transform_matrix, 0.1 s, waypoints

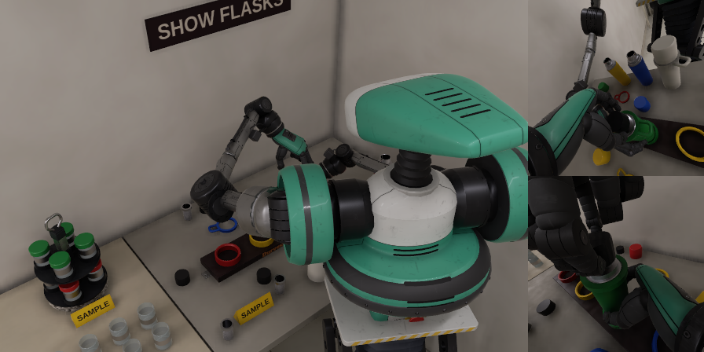R 483 145 95, -56 46 -69, 64 77 -1, 52, tips 15 12 125, 24 78 125, 6 80 125, -10 43 56, -22 42 51. L 480 145 216, 0 0 -100, 38 93 0, 41, tips 14 -18 124, 24 -75 125, 6 -74 125, -10 -42 56, -22 -42 51. Base. Camera -726 345 1116, 80 -7 -60, -12 -99 -3
right matrix: -0.531 0.639 -0.556 0.483 0.447 0.769 0.457 0.145 0.720 -0.005 -0.694 0.095; gripper: 0.052; thumb: 0.015 0.012 0.125; index: 0.024 0.078 0.125; middle: 0.006 0.080 0.125; ring: -0.010 0.043 0.056; little: -0.022 0.042 0.051
left matrix: -0.925 0.380 0.000 0.480 0.380 0.925 0.002 0.145 0.001 0.002 -1.000 0.216; gripper: 0.041; thumb: 0.014 -0.018 0.124; index: 0.024 -0.075 0.125; middle: 0.006 -0.074 0.125; ring: -0.010 -0.042 0.056; little: -0.022 -0.042 0.051
base: 0.000 0.000 0.000

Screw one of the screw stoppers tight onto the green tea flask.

right matrix: -0.540 0.630 -0.558 0.482 0.433 0.777 0.457 0.145 0.722 0.005 -0.692 0.095; gripper: 0.038; thumb: 0.015 0.048 0.116; index: 0.022 0.061 0.122; middle: 0.006 0.062 0.120
left matrix: -0.995 0.097 0.002 0.479 0.097 0.995 -0.001 0.145 -0.002 -0.001 -1.000 0.216; gripper: 0.050; thumb: 0.015 -0.012 0.124; index: 0.024 -0.080 0.125; middle: 0.006 -0.080 0.125; ring: -0.010 -0.040 0.058; little: -0.021 -0.041 0.051
